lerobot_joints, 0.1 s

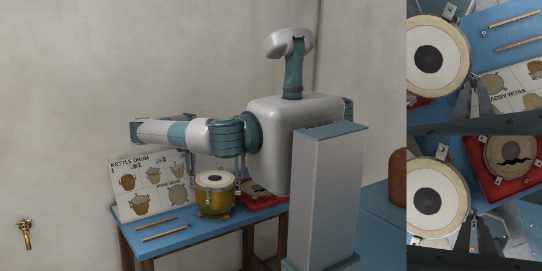R joints 83 29 -101 120 -103 81 125, 481 -89 205, 0 0 -100, -54 -84 -1, 14. L joints 81 21 -94 84 -98 82 -126, 658 81 205, 0 0 -100, 16 99 0, 14. Torso joints 827. Base. Camera -806 794 950, 83 -45 -33, -48 -88 -3
{"right_j1.pos": 82.7, "right_j2.pos": 29.4, "right_j3.pos": -100.8, "right_j4.pos": 119.8, "right_j5.pos": -103.2, "right_j6.pos": 80.6, "right_j7.pos": 125.0, "right_grip.pos": 11, "left_j1.pos": 81.1, "left_j2.pos": 21.4, "left_j3.pos": -93.9, "left_j4.pos": 84.3, "left_j5.pos": -97.8, "left_j6.pos": 82.1, "left_j7.pos": -125.6, "left_grip.pos": 11, "t1.pos": 827.3, "forward.pos": 0.0, "left.pos": 0.0, "turn_left.pos": 0.0}

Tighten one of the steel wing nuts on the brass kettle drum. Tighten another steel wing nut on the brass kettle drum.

{"right_j1.pos": 82.8, "right_j2.pos": 29.3, "right_j3.pos": -101.1, "right_j4.pos": 119.7, "right_j5.pos": -103.1, "right_j6.pos": 80.3, "right_j7.pos": 121.9, "right_grip.pos": 0, "left_j1.pos": 81.1, "left_j2.pos": 21.3, "left_j3.pos": -93.8, "left_j4.pos": 84.2, "left_j5.pos": -97.9, "left_j6.pos": 82.3, "left_j7.pos": -122.3, "left_grip.pos": 0, "t1.pos": 827.2, "forward.pos": 0.1, "left.pos": 0.0, "turn_left.pos": 0.0}
